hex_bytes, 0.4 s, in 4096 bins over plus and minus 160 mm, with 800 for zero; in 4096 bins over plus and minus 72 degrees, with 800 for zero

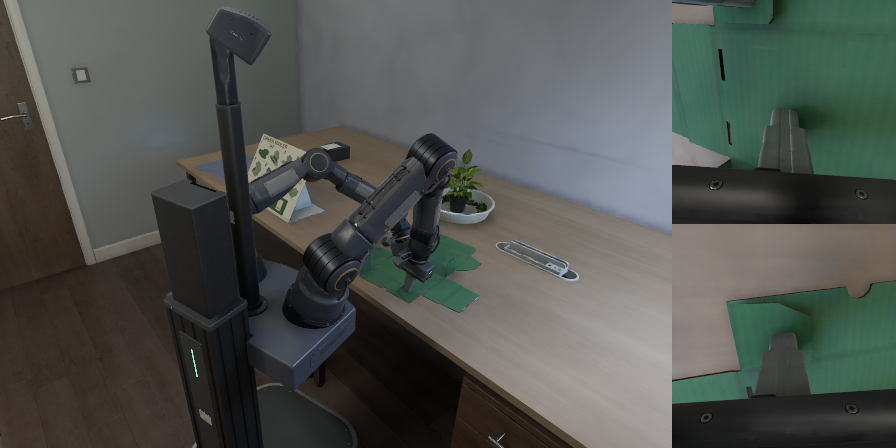R 228 828 1139, -13 99 12, -70 -17 69, 0. L 268 833 1231, 32 88 -36, -57 48 67, 0. Base. Camera 848, 0 46 89, 100 0 0

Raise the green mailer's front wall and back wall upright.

7FF8A269F7C17F77FFFFF7FF7FE802800800800FFF800800800
